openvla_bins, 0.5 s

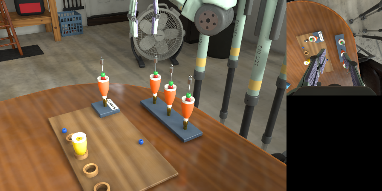R 3 -195 783, -1 87 49, 95 -14 27, 50. Base. Camera 1258, 1 -87 -49

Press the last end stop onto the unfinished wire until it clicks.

done
